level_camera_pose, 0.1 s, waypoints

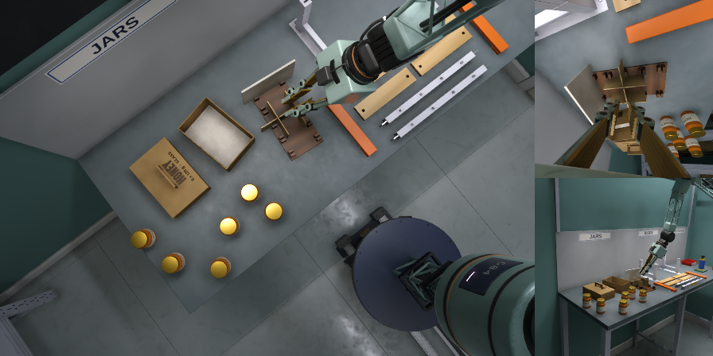R 70 983 295, -53 84 -11, 25 3 -97, 22. Camera 1104, 0 99 10, 100 0 0
R517746324447584489525503403022

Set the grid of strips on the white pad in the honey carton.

R518747325451585480539501408022
